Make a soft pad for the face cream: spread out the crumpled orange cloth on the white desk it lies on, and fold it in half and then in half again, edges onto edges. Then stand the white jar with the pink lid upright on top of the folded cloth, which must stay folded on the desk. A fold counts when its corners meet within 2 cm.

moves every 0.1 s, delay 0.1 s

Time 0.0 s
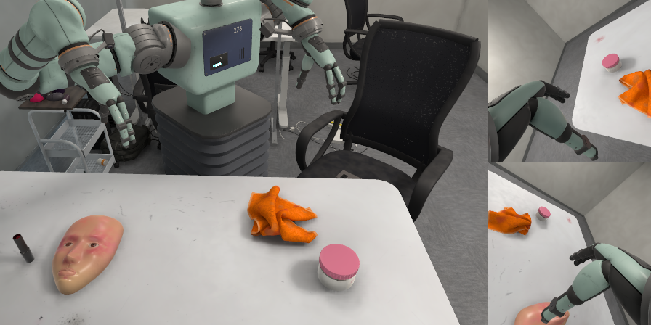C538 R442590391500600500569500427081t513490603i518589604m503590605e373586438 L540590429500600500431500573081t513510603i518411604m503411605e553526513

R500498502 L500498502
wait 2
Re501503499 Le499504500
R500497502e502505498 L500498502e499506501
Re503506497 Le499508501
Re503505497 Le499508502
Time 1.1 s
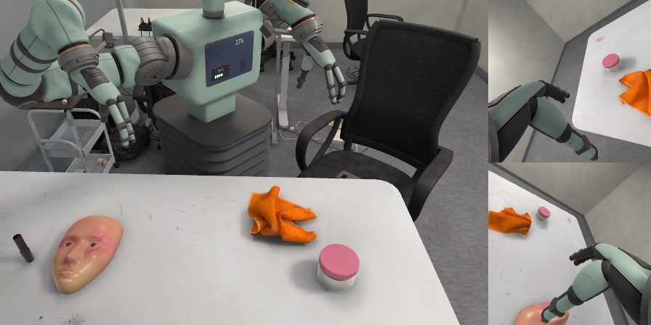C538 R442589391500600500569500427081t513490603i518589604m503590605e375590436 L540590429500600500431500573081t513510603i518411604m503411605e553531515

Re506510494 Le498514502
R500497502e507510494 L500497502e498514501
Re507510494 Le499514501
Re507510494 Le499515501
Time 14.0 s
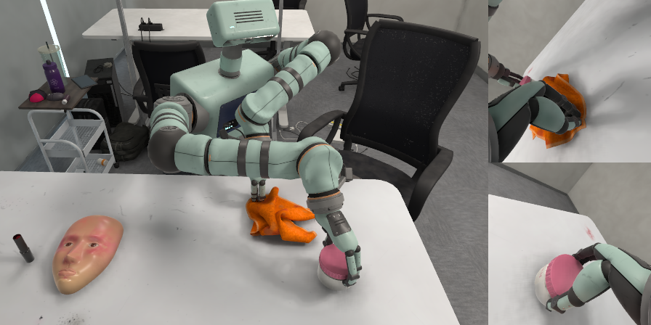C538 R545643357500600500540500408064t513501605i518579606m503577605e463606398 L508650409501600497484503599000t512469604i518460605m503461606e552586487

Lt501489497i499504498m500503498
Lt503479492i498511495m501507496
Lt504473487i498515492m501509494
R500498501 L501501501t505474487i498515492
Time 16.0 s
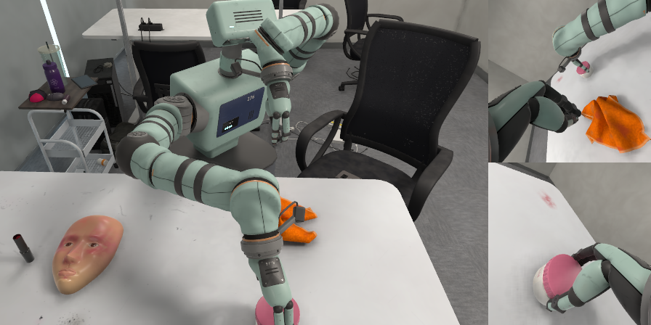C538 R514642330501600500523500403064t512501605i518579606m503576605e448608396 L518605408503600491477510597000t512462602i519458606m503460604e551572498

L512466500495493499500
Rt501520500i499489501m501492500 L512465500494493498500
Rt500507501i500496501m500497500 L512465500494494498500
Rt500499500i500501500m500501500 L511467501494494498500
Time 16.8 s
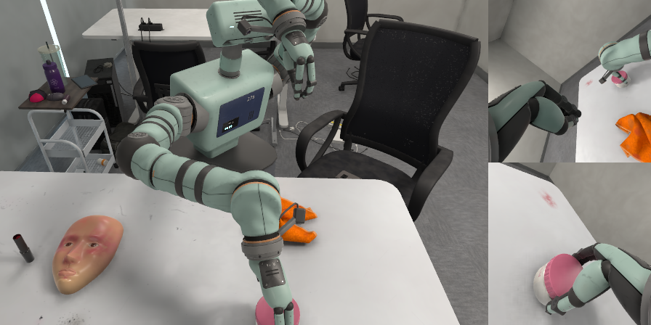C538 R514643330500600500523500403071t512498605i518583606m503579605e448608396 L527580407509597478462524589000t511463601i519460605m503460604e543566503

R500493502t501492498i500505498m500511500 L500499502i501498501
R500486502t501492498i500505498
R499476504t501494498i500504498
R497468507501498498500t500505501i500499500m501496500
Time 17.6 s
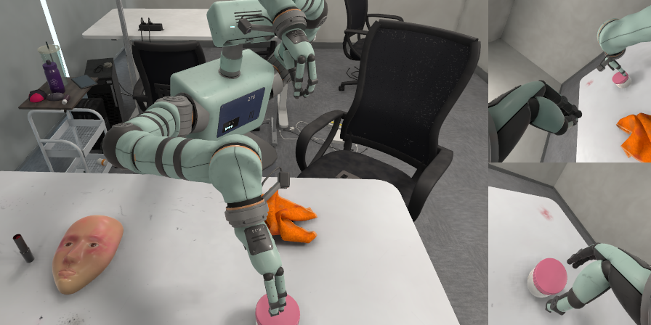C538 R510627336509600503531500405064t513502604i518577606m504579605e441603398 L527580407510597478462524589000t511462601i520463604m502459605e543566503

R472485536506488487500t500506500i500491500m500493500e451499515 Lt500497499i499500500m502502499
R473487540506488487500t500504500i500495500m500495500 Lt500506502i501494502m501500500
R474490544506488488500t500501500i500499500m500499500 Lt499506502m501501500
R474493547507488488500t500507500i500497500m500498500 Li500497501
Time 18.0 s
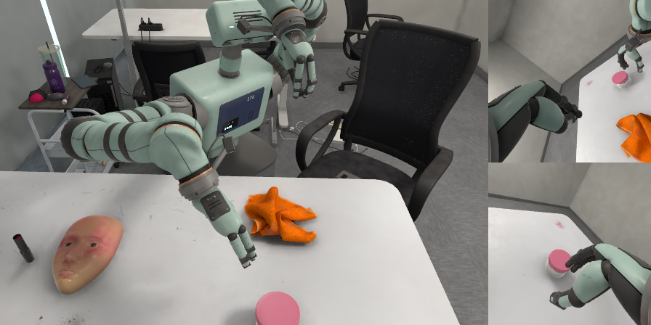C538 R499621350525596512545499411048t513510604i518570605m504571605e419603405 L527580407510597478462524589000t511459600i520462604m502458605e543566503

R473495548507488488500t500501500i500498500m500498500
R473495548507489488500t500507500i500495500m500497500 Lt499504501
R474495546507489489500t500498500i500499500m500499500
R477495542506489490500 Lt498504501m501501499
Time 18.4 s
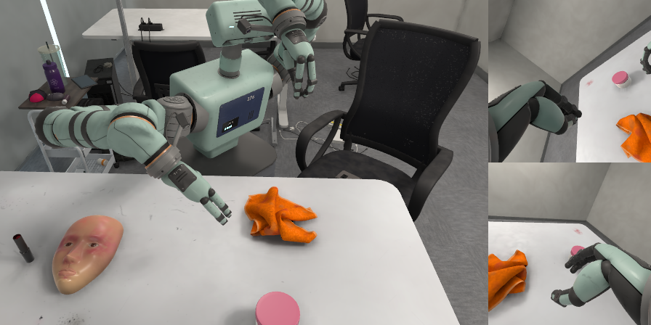C538 R486619373540588526561497420041t513514604i518567605m504568605e399605418 L527580407510597478462524589000t511461601i520460605m503459605e543566503

R483496532505492493500i500501500e480507522 Li501498501
R489497522504495495500
R495498511
hold
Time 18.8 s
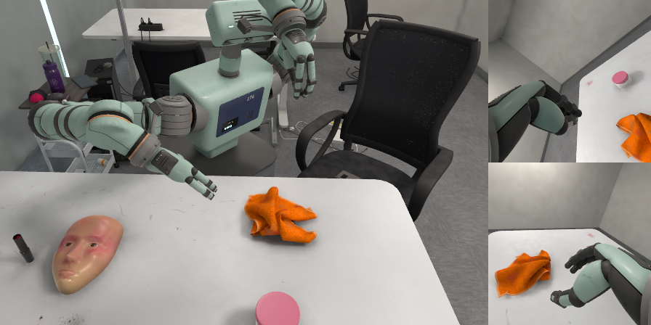C538 R480618385545582535568495427044t513511604i518567605m504568605e389607429 L527580407510597478462524589000t511462601i520459605m503459605e543566503

R500498502500499500500
hold
hold
Li499500500
hold
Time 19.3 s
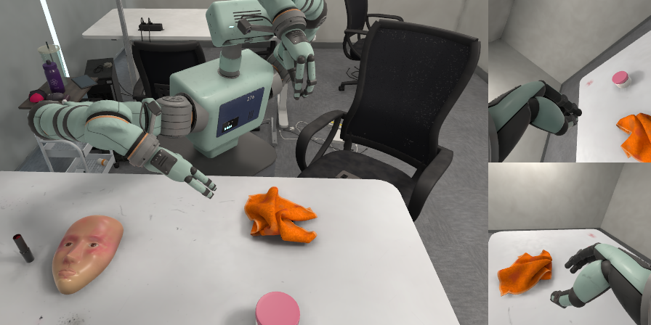C538 R479618385545582536568495427044t513511604i518567605m504568605e389607429 L527580407510597478462524589000t511463601i521458606m503459605e543566503

Li499501500e502504496
Le507508492
Le509512489
Lt498502500e509514487
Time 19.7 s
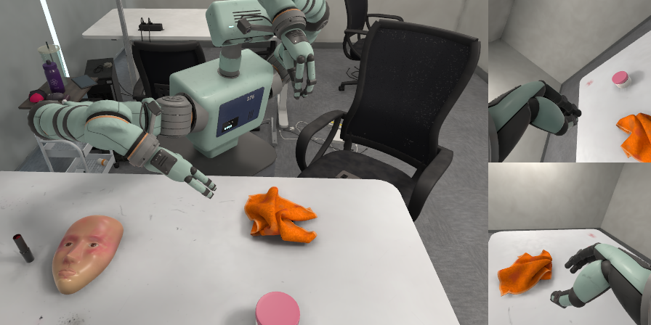C538 R479618385545582536568495427044t513511604i518567605m504568605e389607429 L527580407510597478462524589000t511463601i520459605m503459605e545568501

L500501502t498503500m500499500e508513488
L497506502t498510502i501494502m500493501e506509492
L493515502502501500500t498520502i501483503m499480503
L488525502504502501500t499524501i500476501m499481500
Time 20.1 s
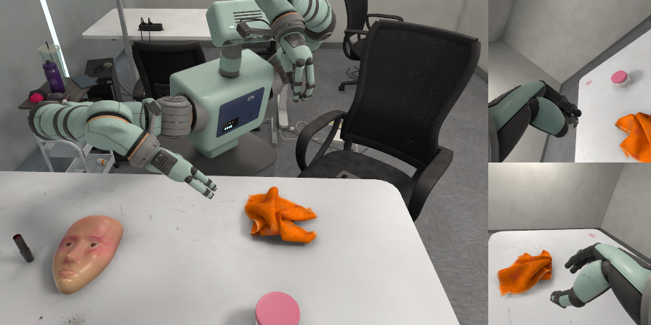C538 R480618385545582536568495427044t513511604i518567605m504568605e389607429 L526582407510597479462523590000t510468602i520457606m503455606e549572498

L485534502505503502500t500518501m500486499
L483540502505503502500t501510500i499487498m501491498
L482544501506503503500t502503500i499495498
L481544501506504503500t502500501
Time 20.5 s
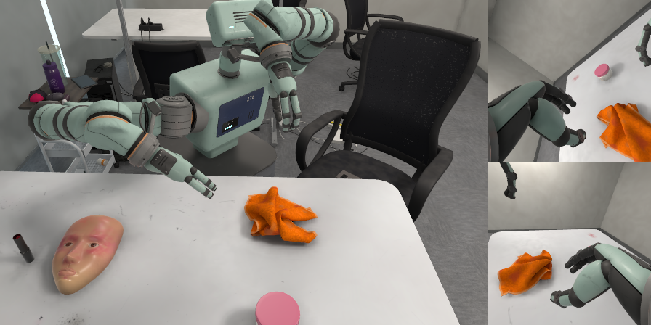C538 R480618385545582536568495427044t513511604i518567605m504568605e389607429 L519598407506599486465516593039t510488603i519436606m503437605e551576495

L481544502506504502500m500499500
L482543502506503502500t501499501i499500500
L483543502506503502500
L486541502504503502500e501523485
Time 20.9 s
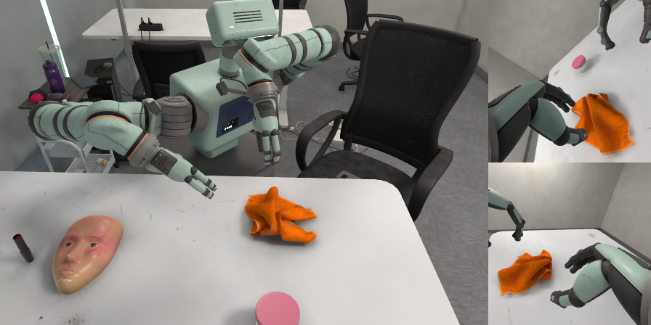C538 R479618385545582536568495427044t513511604i518567605m504568605e389607429 L511619407503600495470506595040t511487604i518435606m503435605e552583489

L490538501503502502500t501499500e502521488
L495534501e501515492
L498527502e502512494
L499519503
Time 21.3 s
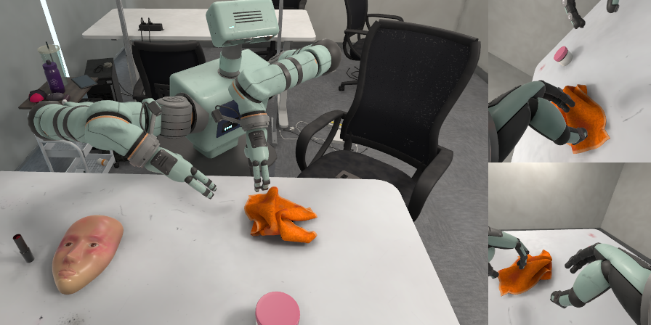C538 R480618385545582536568495427044t513511604i518567605m504568605e389607429 L507636407501600499472501596039t512487604i518435606m503435605e553591485

L500511502
R500499502
hold
hold
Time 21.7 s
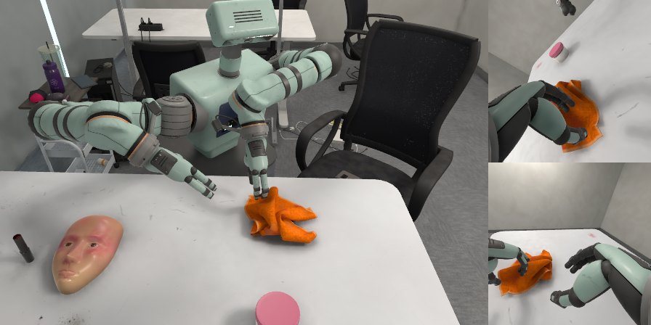C538 R480618385545582536568495427044t513511604i518567605m504568605e389607429 L507640407500600499472501596039t512487604i518435606m503435605e554594484

L500502501
L500507501
L501513501501500500500
L501516500
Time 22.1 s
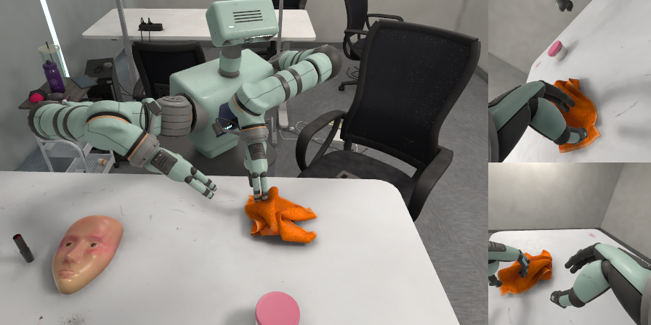C538 R479618385545582536568495427044t513511604i518567605m504568605e389607429 L507642407500600499472501596039t512487604i518435606m503435605e554595483

L500514500
L500512501
L500508502
L500504502
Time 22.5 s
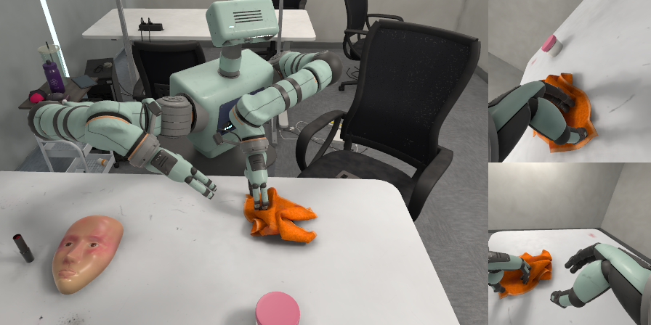C538 R480618385545582536568495427044t513511604i518567605m504568605e389607429 L507650407500600500472500596039t512487604i518435606m503435605e554598482

hold
Lt501500501
Lt501498501i500504500m500503500
Lt501496501i500506500m500505500
Lt501495500
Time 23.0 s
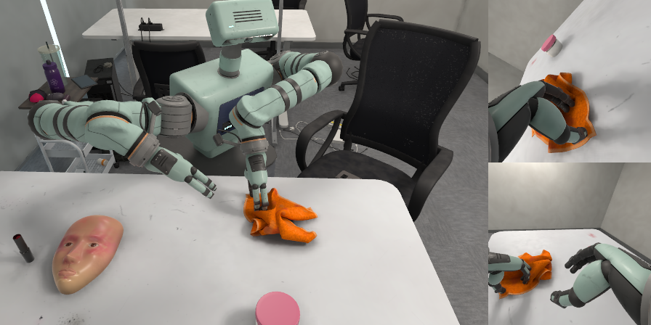C538 R479618385545582536568495427044t513511604i518567605m504568605e389607429 L507650407500600499472501596038t512486604i518435606m503436605e554598482

Li500506500m500505500
Lt500495500i500506500m500505500
Lt500495500i500506500m500505500
Li500507500m500505500
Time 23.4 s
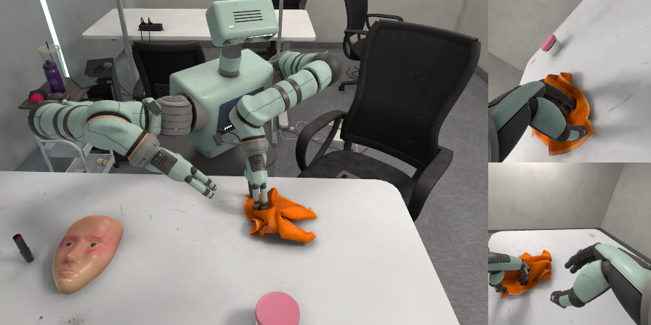C538 R479618385545582536568495427044t513511604i518567605m504568605e389607429 L507650407500600500472500596030t513483604i518441606m503441605e554598482

Lt500495500i500507500m500505500
Lt500495500i500507500m500505500
Lt501494500i500507499m500505500
Lt501494500i500507499m500505500
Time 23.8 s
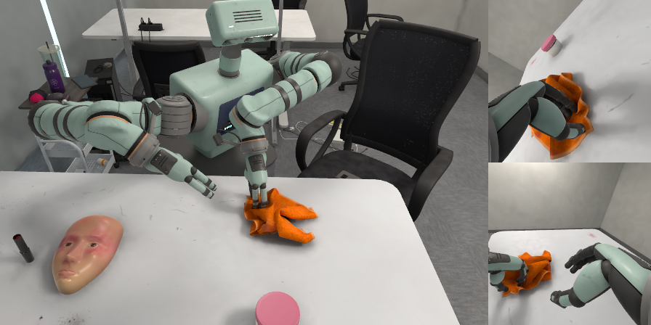C538 R479618385545582536568495427044t513511604i518567605m504568605e389607429 L507650407500600500472500596018t512479605i518449606m503448605e554598482

Lt501494500i500507500m500505500
Lt500494500m500505500
Lt500493500i500505499m500505500
Lt500493499i500506498m500505500
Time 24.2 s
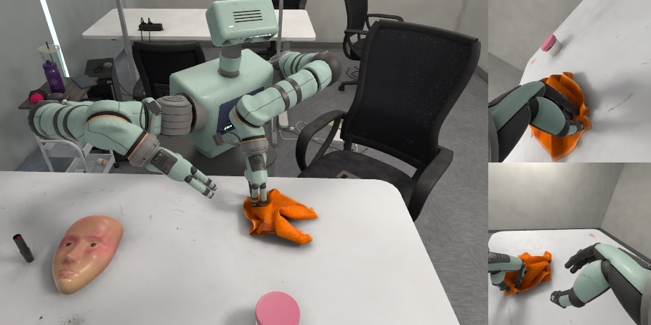C538 R479618385545582536568495427044t513511604i518567605m504568605e389607429 L507650407500600500472500596008t512475605i518456606m503454605e554598482

Lt501497500m500505500
Lt501499499m500506500
Lt501492498i499501500m500502499
Lt502480493i498508496m500505496
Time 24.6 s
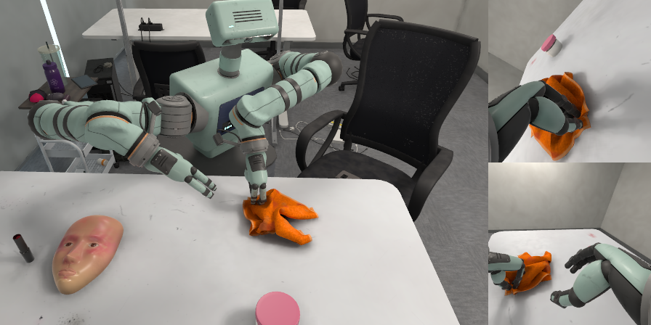C538 R479618385545582536568495427044t513511604i518567605m504568605e389607429 L507650407500600500472500596001t512473605i518460605m503459606e554598482

Lt503470487i497515492m501507495
Lt504469485i498518490m501508495
hold
hold
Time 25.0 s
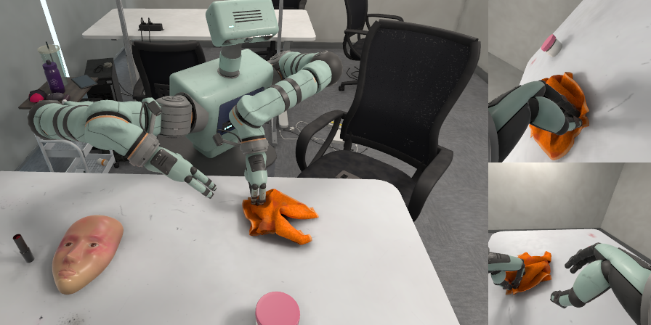C538 R479618385545582536568495427044t513511604i518567605m504568605e389607429 L507650407500600500472500596000t513470605i518459605m505459605e554598482

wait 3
L500500501
L500498501
L500495501e499503498
L500491501e499503498
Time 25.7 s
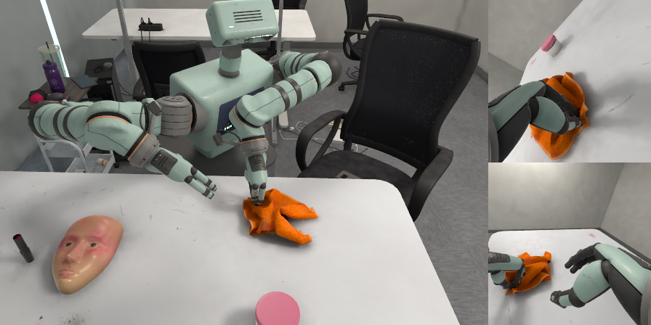C538 R480618385545582536568495427044t513511604i518567605m504568605e389607429 L507650407500600500472500596000t513470605i517459605m506459605e554598482

L500487502e498498500
L500485503e499497501
L500483502m498509495e499498501
L501482502e498498500
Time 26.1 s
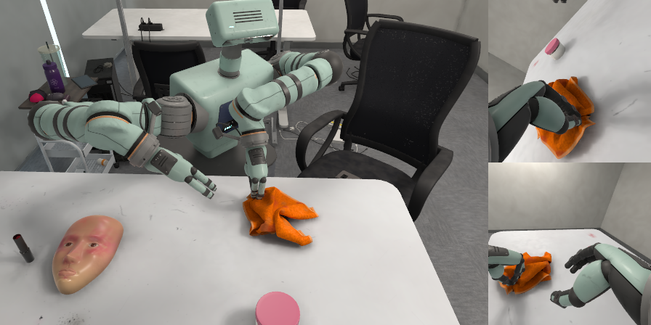C538 R480618385545582536568495427044t513511604i518567605m504568605e389607429 L507644407500600500472500596000t513468604i517463604m506459605e554598482

L501485501e499500500
L500489501e498501499
L500494502
L500497502m502508496
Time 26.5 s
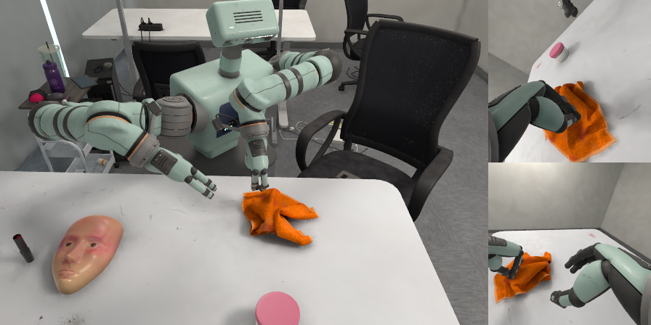C538 R480618385545582536568495427044t513511604i518567605m504568605e389607429 L507639406500600500472500596000t510462602i517463603m502461604e554597482

hold
Lt506478488i498514492m502507495
Lt505479489m500508495
L500499502499498501500t504488494i499506496m500501497
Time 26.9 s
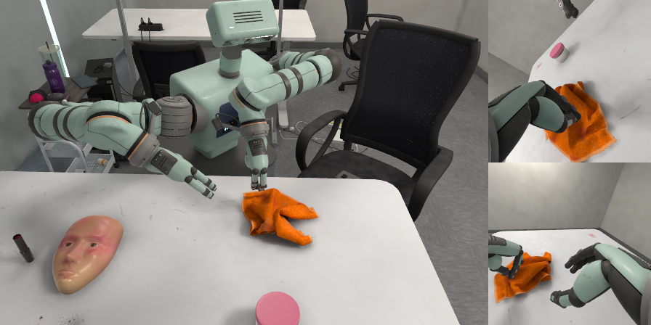C538 R480618385545582536568495427044t513511604i518567605m504568605e389607429 L507639407500600500472500596000t510461602i517463603m503460605e554597482

L500499502498495502500t503506501i501490502m500492500
L500500503497492503500t501519502i502481502m498484501
L500501504497490503500t502520503i502480503m499484502
L500501504496489503500t501515502i501485501m499488501
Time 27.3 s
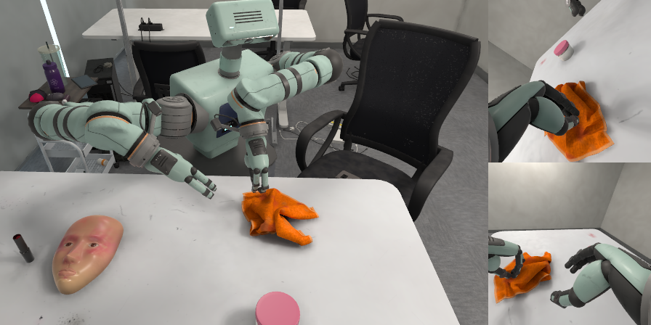C538 R480618385545582536568495427044t513511604i518567605m504568605e389607429 L507639407498600497465502594000t511465602i517456605m504453605e554596482

L500500504496489504500
L500500503496490504500m500498499
L500501503496489504500t501500500i499500499m501500499
L500501504496489503500e498505497
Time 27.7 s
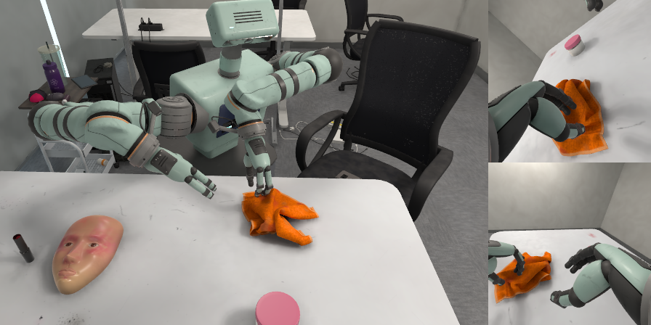C538 R480618385545582536568495427044t513511604i518567605m504568605e389607429 L507640407493599490448505585027t512480604i518441606m503441605e554596483

L499501504496490503500e499510495
L499503503496490503500e501512496
L500506503497492503500
L500510502498495502500
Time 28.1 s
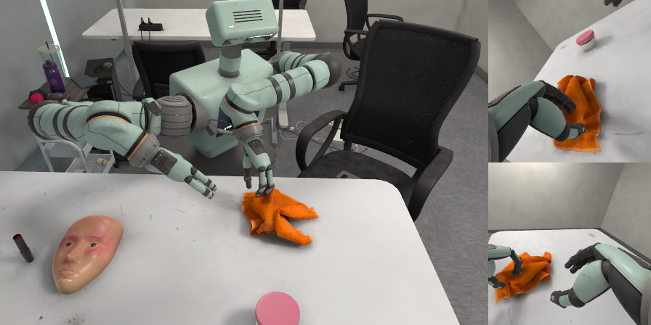C538 R479618385545582536568495427044t513511604i518567605m504568605e389607429 L506642408490598483435507576026t512480604i518442605m504441605e554599481

L500514502
L500514502
L500511502e498502498
L500507502
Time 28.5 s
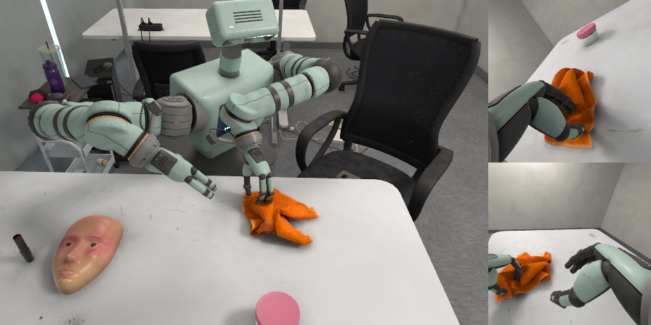C538 R480618385545582536568495427044t513511604i518567605m504568605e389607429 L506648408489598481433507574026t512480604i518442605m504441605e555602480

L500504502
hold
hold
hold
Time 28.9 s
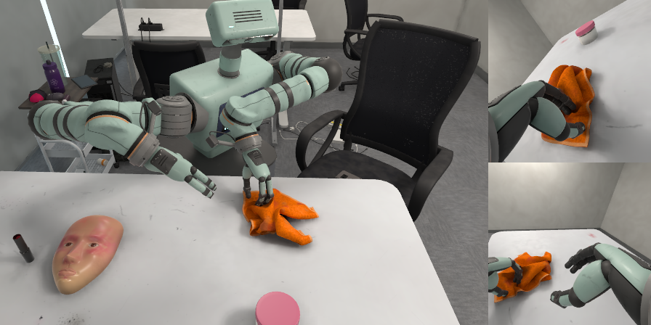C538 R479618385545582536568495427044t513511604i518567605m504568605e389607429 L506649408489598481433507574025t513479604i518442605m504441605e554602480

L500502501499500498500t499502501
L500502501497500497500t499499500i500501500m500502500e499506498
Lt499497500i500503500m500504500
Lt499496500
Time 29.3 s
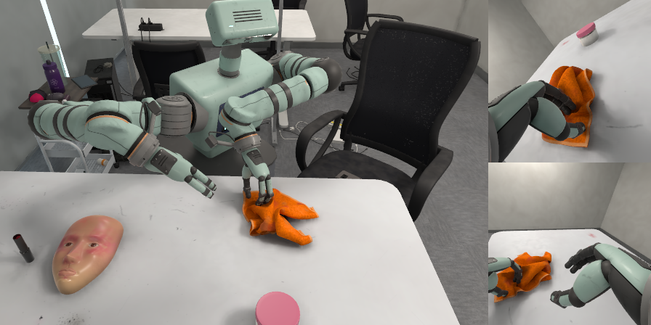C538 R479618385545582536568495427044t513511604i518567605m504568605e389607429 L506649408491597479433510574025t513479604i518442605m504441605e554602480

Li500503500m500504500
Lt499497500i500503500m500504500
L500502501i500503500
Lt499497500m500501500
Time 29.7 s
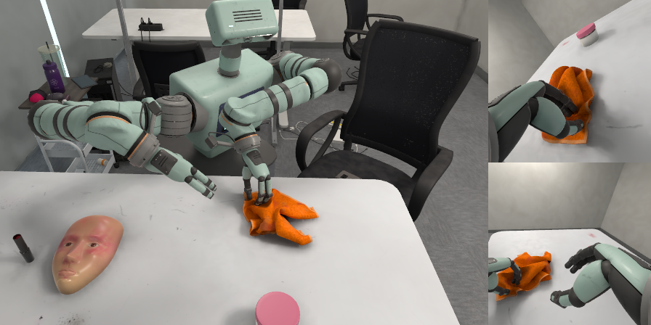C538 R480618385545582536568495427044t513511604i518567605m504568605e389607429 L506650408491597479433510574015t514474604i518446605m504447605e554603480

Lt501487496i500509497m500504498
Lt502477490i499515494m500508496
Lt502478490i499515494m500509497
Lt501486494i500509497m500505499
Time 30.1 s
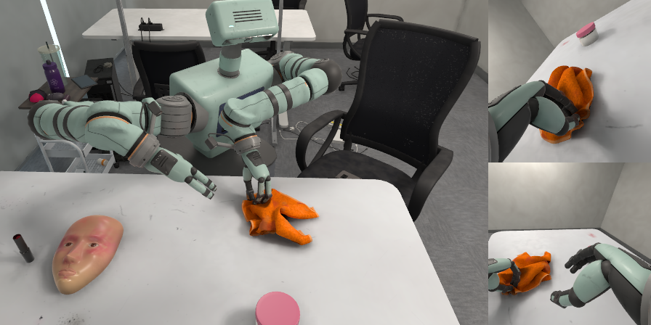C538 R480618385545582536568495427044t513511604i518567605m504568605e389607429 L506650408492597479433510574000t514464601i517453603m504452603e554603480

Lt501488495i500508497
Lt501491497i500507498m500503500
Lt500495499i500505499m500502500
Lt500499500i500503500m500501501
hold
Lt500492497i500507498m500504500
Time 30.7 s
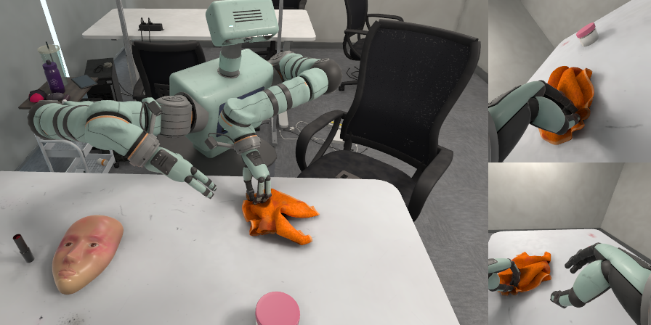C538 R480618385545582536568495427044t513511604i518567605m504568605e389607429 L506650408492597478433511574000t514465602i517453604m504453604e554603480

Lt501488496i500509497m500505499
Lt501488495i500509496
Lt500487495
L500499502i499510496
L500498502
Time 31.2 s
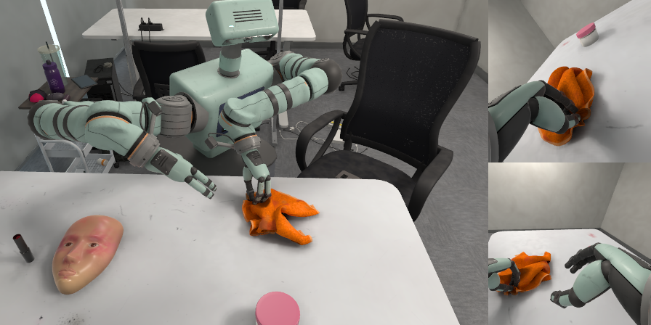C538 R480618385545582536568495427044t513511604i518567605m504568605e389607429 L506650408492597478433511574000t514465603i518453604m504454604e554603480

L500495502m500505498
L500492502e498500499
L500489502t501487494e500500500
L500487501e498498500
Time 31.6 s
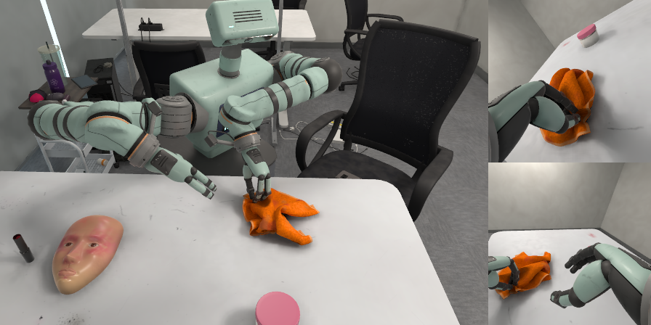C538 R480618385545582536568495427044t513511604i518567605m504568605e389607429 L506648408492597479433511574000t514465603i517453605m503455604e554602480

L500485501i500511496e498498500
L500484502e498499499
L500487502e499501499
L500491501e499501499
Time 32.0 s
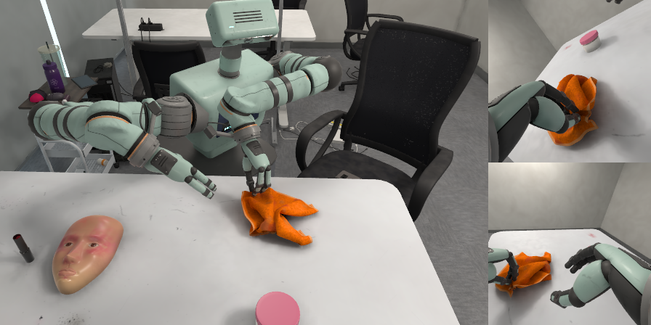C538 R479618385545582536568495427044t513511604i518567605m504568605e389607429 L506642408492597479433511574000t515464602i519453605m504458603e554601481

L500495501t500487495m500501500e499502499
hold
hold
Lt500487494i498512495m500501500
hold
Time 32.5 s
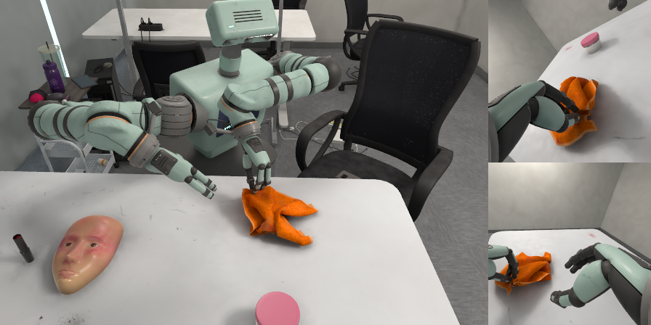C538 R480618385545582536568495427044t513511604i518567605m504568605e389607429 L506641408492597479433510574000t515463603i519452605m504459603e554601481

L502495502
L503491502e500493503
L505486501e498486505
L507480501e498482507
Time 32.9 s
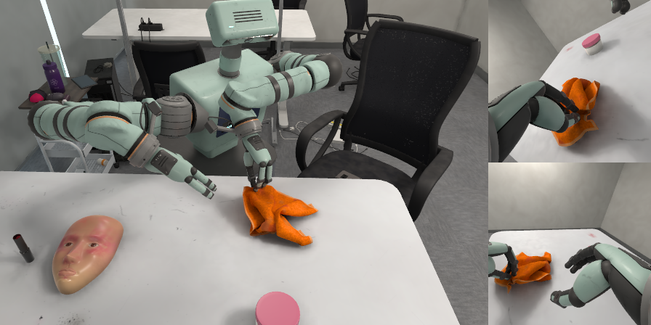C538 R480618385545582536568495427044t513511604i518567605m504568605e389607429 L507638408492597479433511574000t514463603i519452605m504459603e554599481

L509474501e499480509
L511470500e500484508
L511468501
L513465500
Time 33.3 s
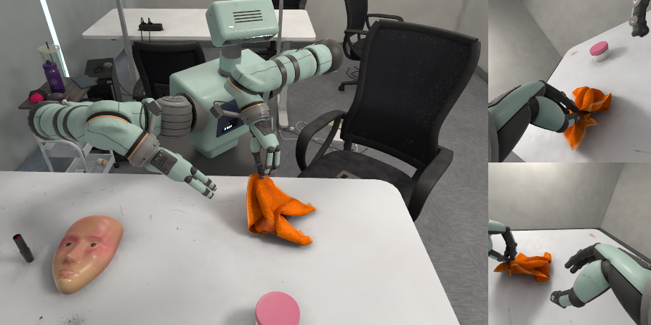C538 R479618385545582536568495427044t513511604i518567605m504568605e389607429 L511627408492597479433511574000t514463603i519452605m504459603e554591485

L513464500
L512463501
L512463501499501499500
L512463500500502498500m500501500
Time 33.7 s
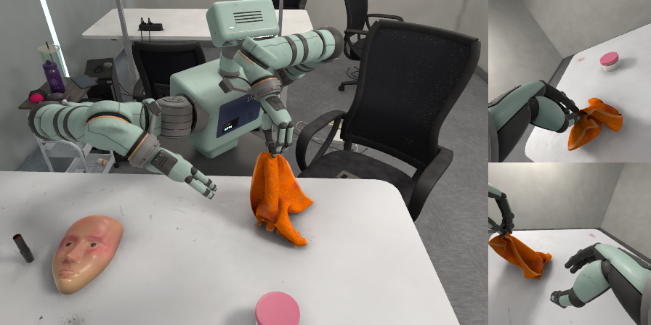C538 R480618385545582536568495427044t513511604i518567605m504568605e389607429 L517612407492597479434511574000t514463603i519452605m504459603e554584489

L512464500500504497500
L512465501500506496500
L512465501500508496500i498513495
L512465501499508495500t500487494
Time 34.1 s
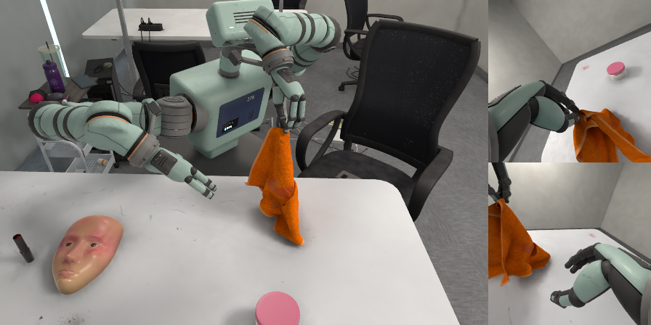C538 R480618385545582536568495427044t513511604i518567605m504568605e389607429 L522596406495598480440513579000t514463603i519452605m504460603e552579493

L510469501499508495500
L508474501500507496500
L506481501500505497500t501486494
L504487501
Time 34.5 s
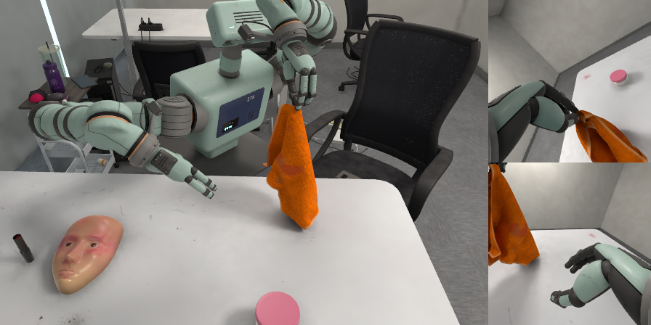C538 R480618385545582536568495427044t513511604i518567605m504568605e389607429 L527584406499598480450517585000t514463603i517452605m504460603e550575495

L502493502500501499500
hold
Lm500501500
L501498502499500500500
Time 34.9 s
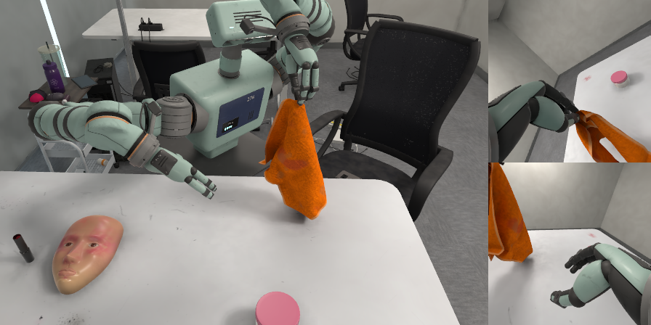C538 R480618385545582536568495427044t513511604i518567605m504568605e389607429 L527582406500598481452517586000t514463603i517452605m504460603e548574495

Li499514495
L500499502m500501499
hold
Li500514494
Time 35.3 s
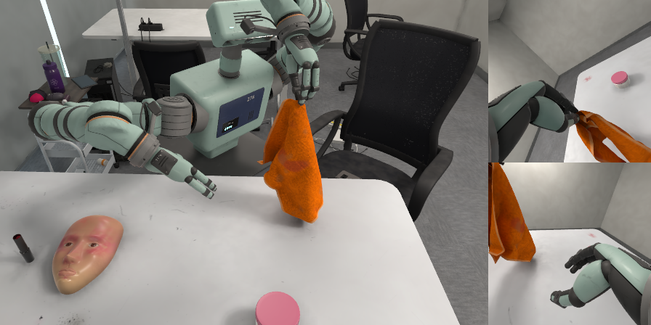C538 R480618385545582536568495427044t513511604i518567605m504568605e389607429 L527582406500598480452518586000t513463603i516452606m503461603e548574496

Lt502485494
hold
hold
hold
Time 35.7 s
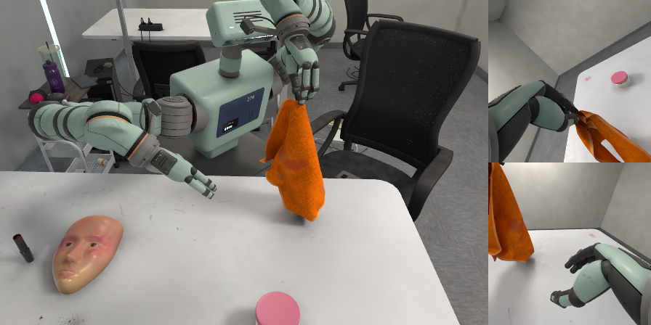C538 R480618385545582536568495427044t513511604i518567605m504568605e389607429 L527582406500598480452518586000t513463603i516452606m503461602e549575496

hold
hold
hold
hold
